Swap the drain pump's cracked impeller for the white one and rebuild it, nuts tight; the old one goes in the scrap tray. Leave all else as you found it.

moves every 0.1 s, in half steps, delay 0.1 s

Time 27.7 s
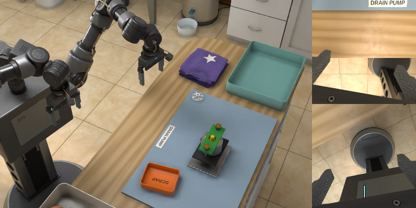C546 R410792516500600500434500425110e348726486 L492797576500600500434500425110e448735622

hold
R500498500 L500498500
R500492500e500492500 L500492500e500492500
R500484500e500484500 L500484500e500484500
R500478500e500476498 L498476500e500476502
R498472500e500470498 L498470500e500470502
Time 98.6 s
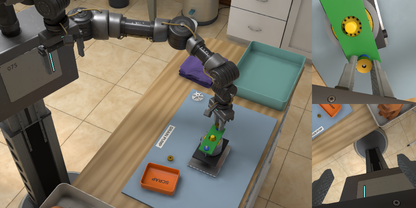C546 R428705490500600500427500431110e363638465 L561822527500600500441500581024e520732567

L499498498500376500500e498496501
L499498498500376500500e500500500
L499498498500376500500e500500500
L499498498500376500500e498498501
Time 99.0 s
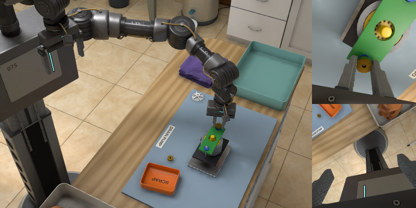C546 R427705490500600500427500431110e363638465 L561822527500600500400500494024e521732567

L499498498500376500500e498498501
L499498498500376500500e500502500
L499498498500376500500e498498501
L499498498500376500500e499494498
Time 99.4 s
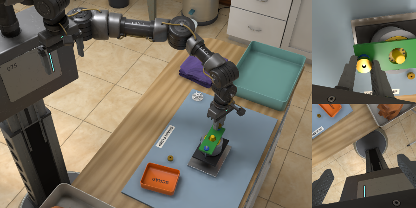C546 R427705490500600500427500431110e363638465 L561822527500600500442500419024e521732566

L499496498500376500500
L499496498500376500500
L500496500500384500500
L500498500499426498500
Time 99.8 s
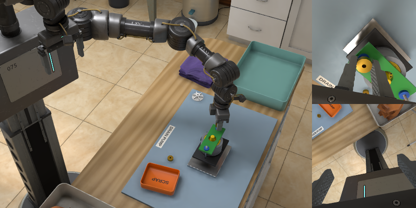C546 R427705489500600500427500431110e363638465 L561822526500600500515500401024e520733566

L500500500497470499500
hold
L500498500500500500500
hold
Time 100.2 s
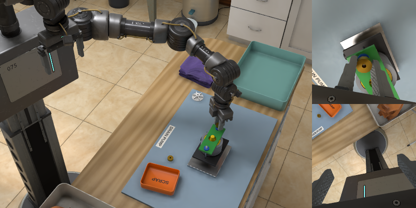C546 R427705490500600500427500431110e363638465 L561821526500600499538499407024e520735568

hold
L499488498500504500500
L500472500500510500500
L499452504500520500500e505462509
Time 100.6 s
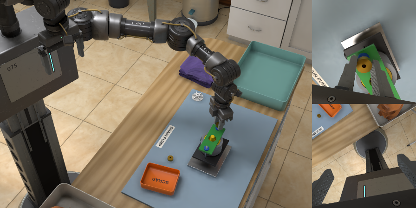C546 R427705489500600500427500431110e363638465 L561820526500600500536500407024e520734567

L495440512500530500500e505452522
L490456530500536500500
L486488550500542500500
L481524575501548502500
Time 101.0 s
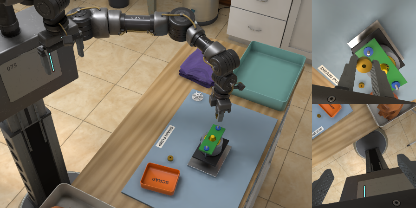C546 R427705489500600500427500431110e363638465 L560811530501600500514500401024e521727572

L479548594501554502500
L476560606500558500500
L474560606500560500500
L473562602500560500500
